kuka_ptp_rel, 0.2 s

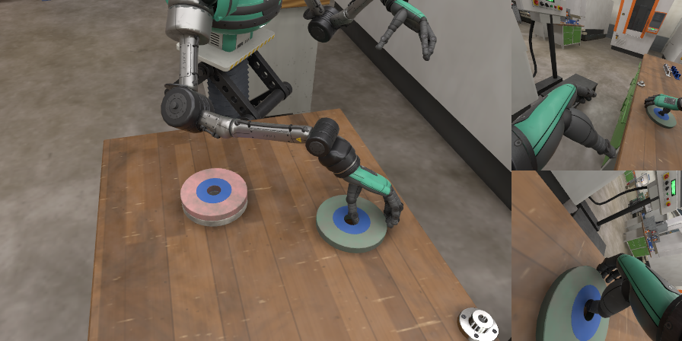R joints 28 41 -11 88 46 -57 -38, 603 -372 16, 26 -30 -92, 80 60 3, 50, tips 15 19 124, 21 83 126, 4 84 125, -12 82 122, -28 83 109. L joints 27 21 -15 125 42 -73 52, 501 38 212, 7 -75 -66, -100 -1 -9, 96, tips 15 12 123, 21 -106 124, 4 -106 125, -13 -107 122, -28 -104 102. Torso joints 237. Camera 698 -986 678, -39 63 -67, 85 53 0

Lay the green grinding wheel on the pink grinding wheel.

R: PTP_REL {A1 -0.05, A2 0.32, A3 0.22, A4 0.78, A5 0.07, A6 -0.57, A7 0.42}
R: GRIP(34.5)
R: SET_index({index_x 0.0, index_y -1.2, index_z -0.3})
R: SET_middle({middle_x 0.0, middle_y -1.1, middle_z 0.1})
R: SET_ring({ring_x 0.0, ring_y -3.1, ring_z 0.0})
R: SET_little({little_x 0.0, little_y -3.4, little_z 0.1})
L: PTP_REL {A1 -0.07, A2 0.03, A3 0.03, A4 0.17, A5 -0.01, A6 -0.04, A7 0.05}
